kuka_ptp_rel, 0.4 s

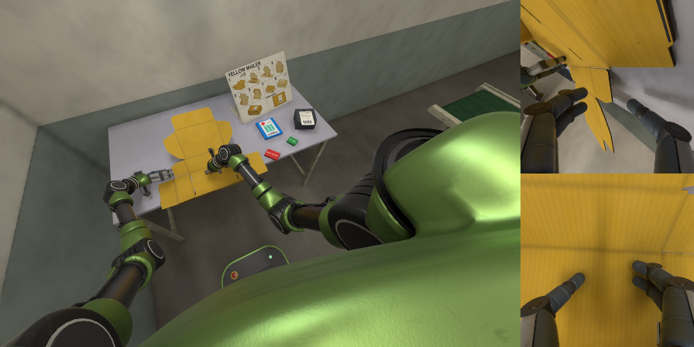R joints -15 16 81 36 -71 86, 633 -24 21, 42 0 -91, 10 -99 5, 66, tips 0 -40 145, 12 43 147, -12 43 145. L joints 18 25 59 42 -52 -142, 703 225 49, 30 -86 -42, 71 49 -50, 55, tips 0 37 145, 12 -35 147, -12 -36 147. Torso joints 612. Base. Camera 91 -27 821, 45 -21 -87, -42 -91 0

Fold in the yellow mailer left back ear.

R: GRIP(69.9)
L: PTP_REL {A1 -4.97, A2 -2.10, A3 3.68, A4 -4.27, A5 1.08, A6 6.34}
L: GRIP(49.4)
L: SET_thumb({thumb_x 0.0, thumb_y -3.2, thumb_z 0.0})
L: SET_index({index_x 0.0, index_y 3.2, index_z -0.1})
L: SET_middle({middle_x 0.0, middle_y 3.2, middle_z -0.1})
